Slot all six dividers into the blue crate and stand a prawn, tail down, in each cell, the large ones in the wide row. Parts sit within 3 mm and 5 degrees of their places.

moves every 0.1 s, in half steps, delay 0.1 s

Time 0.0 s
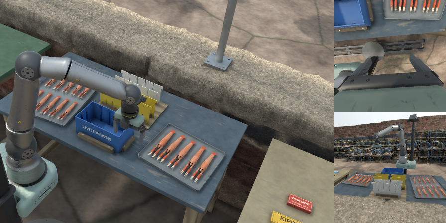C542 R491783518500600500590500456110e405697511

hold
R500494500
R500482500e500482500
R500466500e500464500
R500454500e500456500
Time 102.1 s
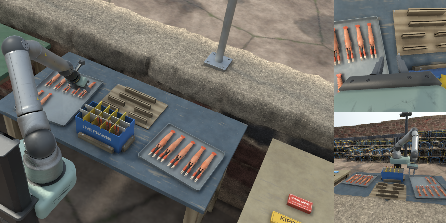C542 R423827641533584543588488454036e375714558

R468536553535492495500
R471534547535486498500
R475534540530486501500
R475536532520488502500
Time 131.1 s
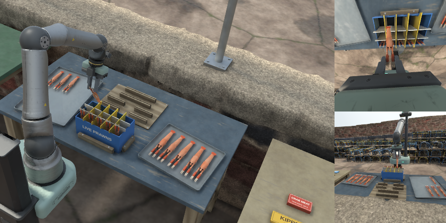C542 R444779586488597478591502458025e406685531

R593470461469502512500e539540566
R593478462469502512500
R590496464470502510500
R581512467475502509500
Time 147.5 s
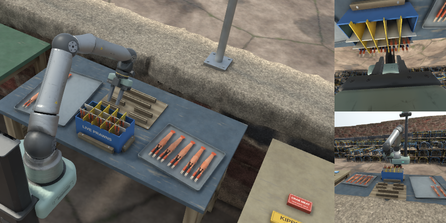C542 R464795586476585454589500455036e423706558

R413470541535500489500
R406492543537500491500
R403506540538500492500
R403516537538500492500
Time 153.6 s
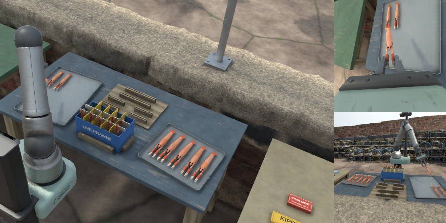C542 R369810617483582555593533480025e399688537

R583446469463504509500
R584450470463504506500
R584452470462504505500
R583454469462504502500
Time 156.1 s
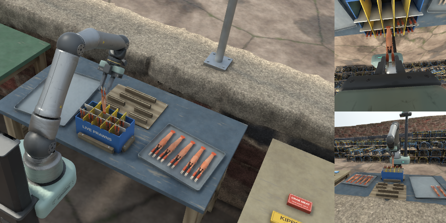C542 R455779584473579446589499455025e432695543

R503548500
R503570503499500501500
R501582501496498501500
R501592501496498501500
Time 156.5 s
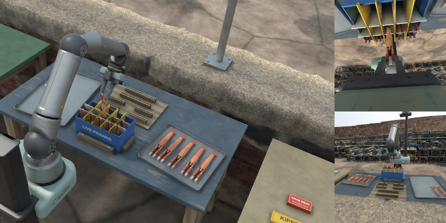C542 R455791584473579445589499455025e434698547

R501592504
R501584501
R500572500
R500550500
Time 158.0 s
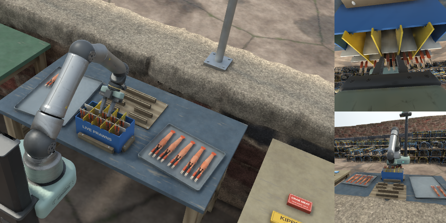C542 R456816584473578443590499456036e439711558

hold
hold
hold
hold
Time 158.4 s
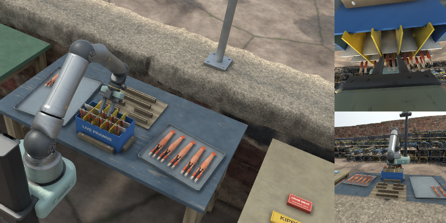C542 R456816584473578443590499456036e439711558

hold
hold
hold
hold
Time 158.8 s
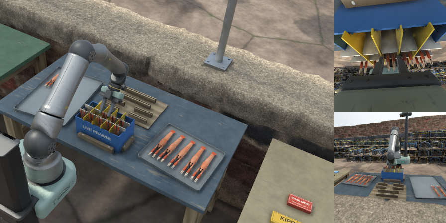C542 R456816584473578443590499456036e439711558

hold
hold
hold
hold
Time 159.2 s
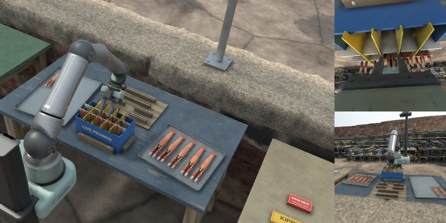C542 R456816584473578443590499456036e439711558

hold
R503474508
R506448520501500499500
R501432534506500497500
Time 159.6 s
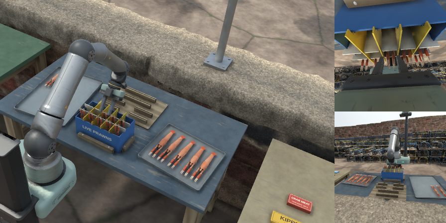C542 R456813586473578443590499456036e439710558

R490430548511500497500
R466452564521498493500
R446480573529498487500
R435500576534498485500
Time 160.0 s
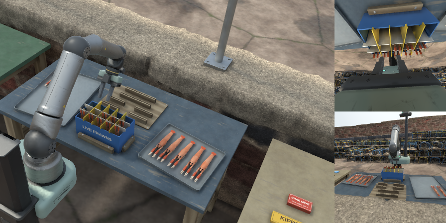C542 R452801597477586453590500457036e434705554

R434512575536498485500
R432520573537498485500
R431524572535498487500
R432526571535498487500
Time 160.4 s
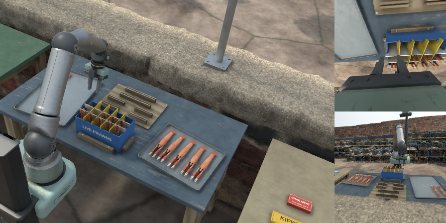C542 R437804614488597478591501458036e425700552

R432530568536498485500
R431532566536498485500
R431532566535498484500
R433534566535496484500
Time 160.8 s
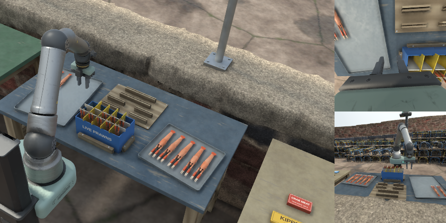C542 R421810629499600504592502460036e415699553

R432536565536496485500
R433538563535498487500
R433538563536498485500
R433540563536498485500
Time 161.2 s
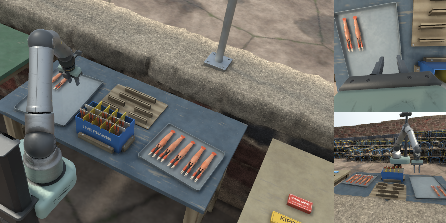C542 R406818643510595530593502463036e401703556

R433540561535498484500
R435542559535498484500
R433542561536498485500
R437544559536498485500
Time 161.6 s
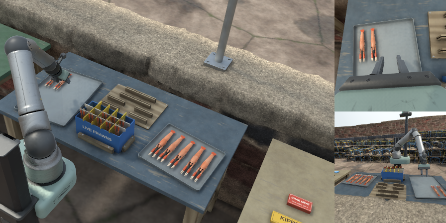C542 R391827657519582554594502465036e376715560

R437544556535498484500
R446542545527498487500
R461538532517498491500
R482528519
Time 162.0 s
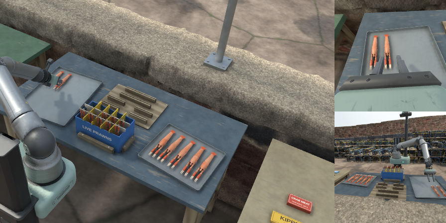C542 R378837668525566571594500467036e349739557

R493518507
R499508501
hold
hold
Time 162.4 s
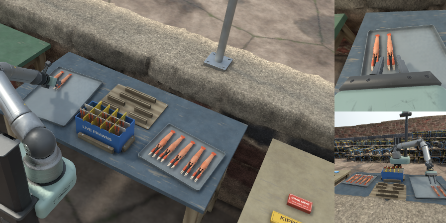C542 R376840669525564572594500467036e346747557

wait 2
R500516500
R500532500
R501542501
R501538501
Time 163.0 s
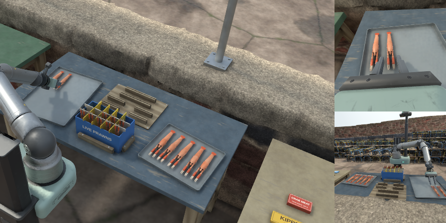C542 R376843669525565572594500467036e345750557

R500528500
R500516500
hold
hold
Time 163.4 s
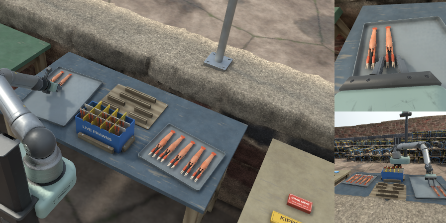C542 R377850669525565572594500467036e345756558

R499498499501500501495
R499500499
R500500500500500500495
hold
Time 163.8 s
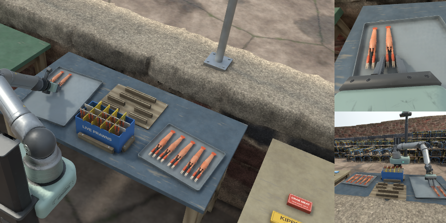C542 R376850669525564573594501467031e344756558

R500500500500500500495
hold
hold
R500500500500500500505
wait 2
R501476499
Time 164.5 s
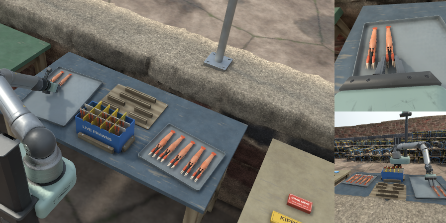C542 R377850669525564572594500467025e344756558

R504448496
R512424487497500500500
R521414478493500502500
R531416468483502506500
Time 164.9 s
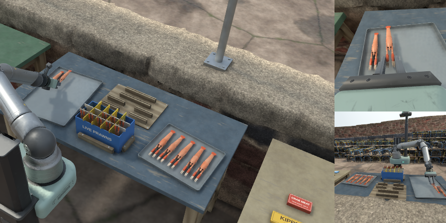C542 R378840668525565572594500467025e346746556

R536426460472502512500
R539432454466502515500
R542436451466502515500
R543440447466502515500
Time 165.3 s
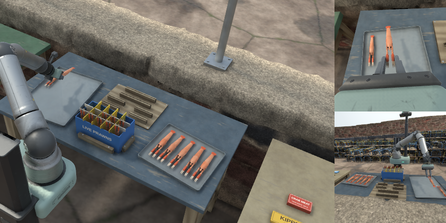C542 R385823659521578559594501466025e365718556

R546442444465502513500
R547444443465504513500
R548450441466504515500
R550452440465502516500
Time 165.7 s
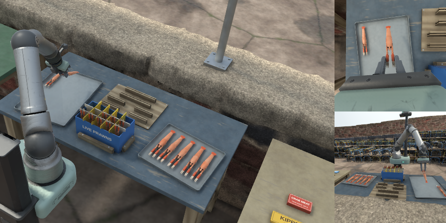C542 R395810647513592537593502463025e389702553

R553452437464502515500
R553454437465504513500
R553456437466504515500
R554458435465504516500e535492489
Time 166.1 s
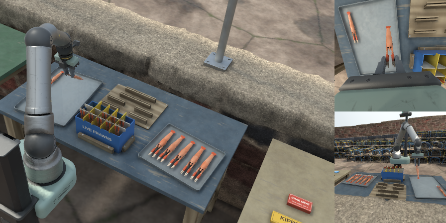C542 R406799634503599512592502461025e403695548

R555460434464502515500e531496494
R555462434465502513500
R557462432465504513500
R558462431465504513500
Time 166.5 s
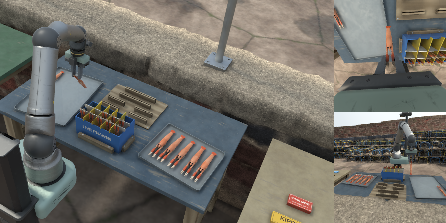C542 R418790619492599487591502459025e411693546

R557464432465502513500
R560466432465502516500
R560470432466504515500
R558476434468504513500
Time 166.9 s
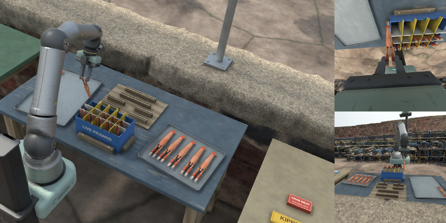C542 R431782604481591463590501457025e418694546

R553482437470502510500
R542492454482500507500
R528502471492500503500
R514506486
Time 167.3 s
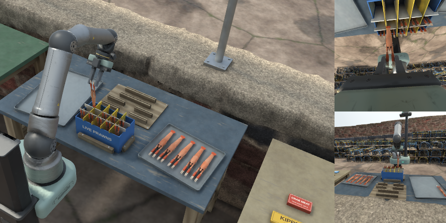C542 R442778591474580446589499455025e424695546

R506508494
hold
hold
hold
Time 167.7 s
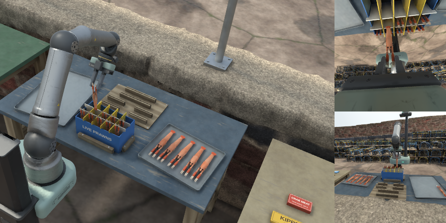C542 R444779589473579445589499455025e425695546

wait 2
R501522501
R501548501
R501570504497500500500
R501582504496500501500
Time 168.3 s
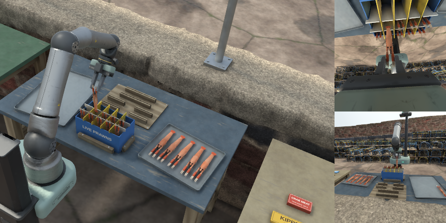C542 R444784589473579445589499455025e426697548

R503592503
R503592503
R501584501
R500572500500500500500
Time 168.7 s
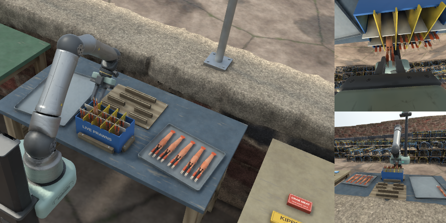C542 R445803590473578443589499455025e429706557

R499550499
R500528500
R500514500
R500510500
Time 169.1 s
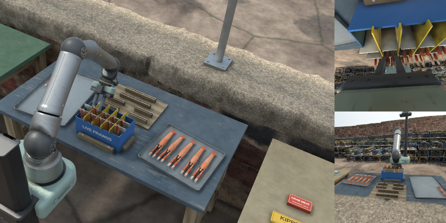C542 R445815590473578443589498455025e430711561

hold
hold
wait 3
R500502500500500500511
hold
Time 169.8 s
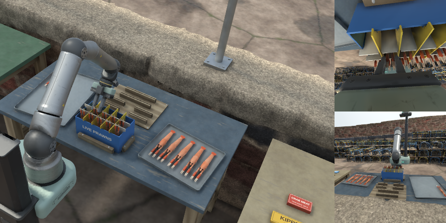C542 R445816590473578443589499455025e430712562

hold
hold
hold
hold
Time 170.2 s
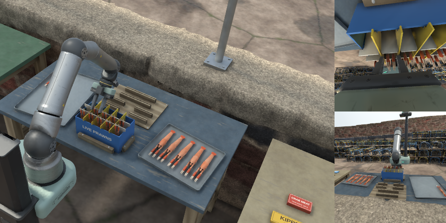C542 R445817590473578443589499455036e430712562

hold
hold
hold
hold
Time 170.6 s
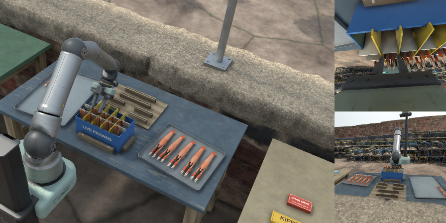C542 R445817590473578443589499455036e430712562

hold
hold
hold
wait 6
R503474508
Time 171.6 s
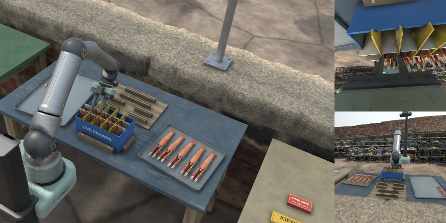C542 R445817590473578443589499455036e430712562

R506448520
R501432534506500497500
R488432550513500496500
R464450563522498491500
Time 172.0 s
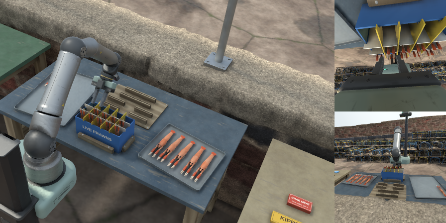C542 R445807594473579444589498455036e429709560

R445478572529498487500
R432502576534498485500
R431514575536498485500
R429520573537498485500e448488494
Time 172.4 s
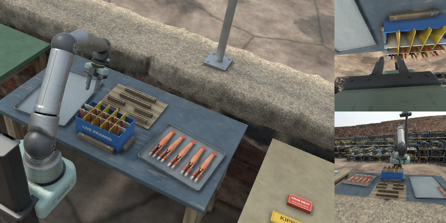C542 R434801609482591462590500456036e422704556

R428522572535498484500
R429528568534498485500
R432530568535498487500
R431532566537498485500
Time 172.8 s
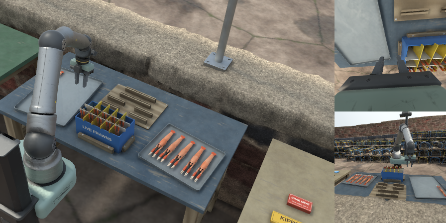C542 R419806625493599487591501458036e411702556

R428534566536498485500
R429534565535498484500
R432536565535498484500
R430538564536498485500
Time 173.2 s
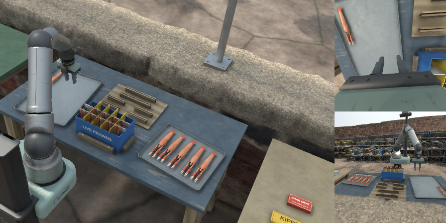C542 R403813640504599513591501460036e398704557

R432538562536498485500
R432538562535498484500
R432540562535498484500
R432542559536498482500
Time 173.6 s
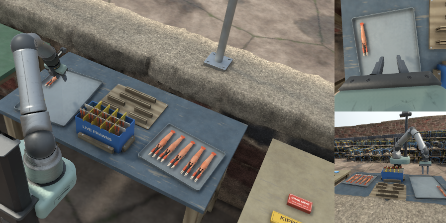C542 R388821654515591539592502461036e380713559

R433544558536498482500
R433544558536498485500
R437546556534498485500
R446544545525498488500
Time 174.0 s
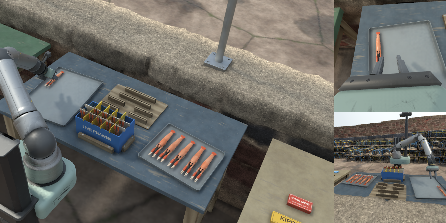C542 R372831667524575562593501463036e354733558

R458540532517498491500
R481528517510500496500
R493518507
hold
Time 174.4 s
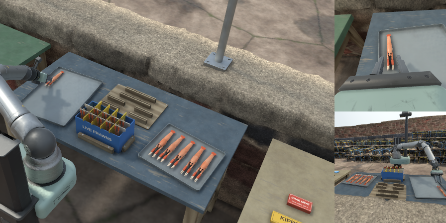C542 R363839674527564571593500464036e342753555

R503502500
hold
hold
hold
R500518500
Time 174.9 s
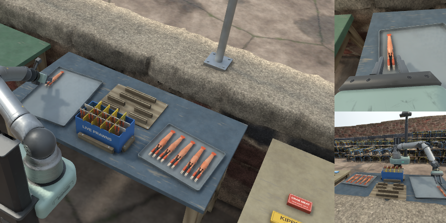C542 R363840674527564572593500464036e342755555

R500534500
R500542500
R500538500500498500500
R500528500
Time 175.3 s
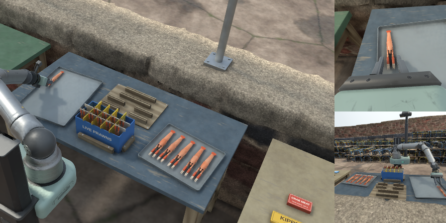C542 R363846674528564572593500464036e342760556

R500516500
hold
hold
R500500500499500499495
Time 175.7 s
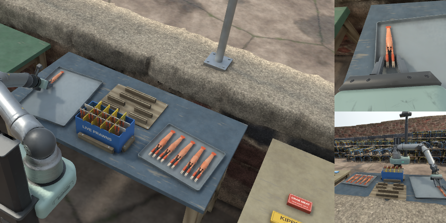C542 R363850674527564572594500465036e342763556

hold
R500500500500500500495
hold
R500500500500500500495
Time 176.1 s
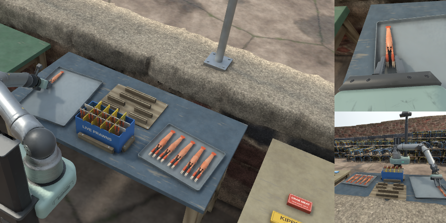C542 R363850674527564571594499465027e342763557

hold
hold
hold
R501476499500500500495
R504448496
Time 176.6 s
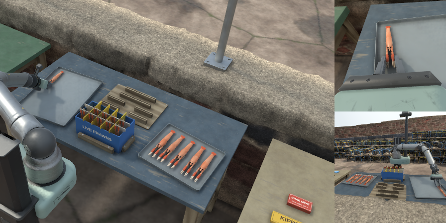C542 R363849674527564571594499465025e342763557

R511424488499500501500
R521414478494502503500
R532414467483502506500
R539424460472502512500
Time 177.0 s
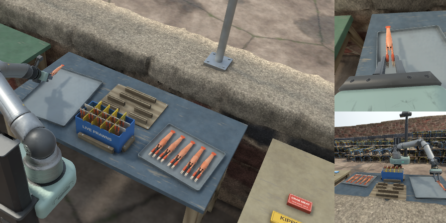C542 R366833670527567569593500464025e344747554

R542432454466502515500
R543436450466502515500
R543440447466502515500
R547444445465502513500
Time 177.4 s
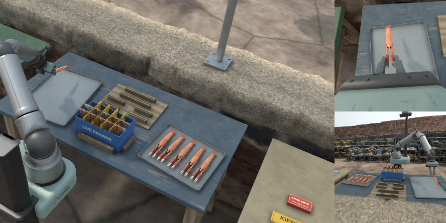C542 R375818660520584551593501463025e363720556

R550446442465502513500
R551448441465502516500
R553450440465502516500
R554454438465502513500
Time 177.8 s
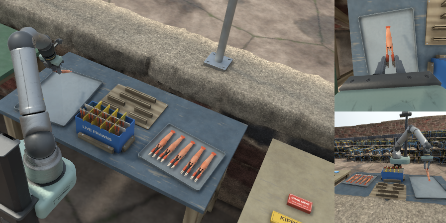C542 R386806647510596528592501461025e383705554

R555456437465504513500
R555456437464504515500
R557458435465502516500
R557458435466502515500
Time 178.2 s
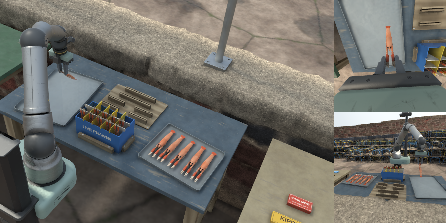C542 R398796633500600502591501460025e396699551

R558460434465502513500
R558462434464502515500e533496501
R560464432464504515500
R561464431465504513500
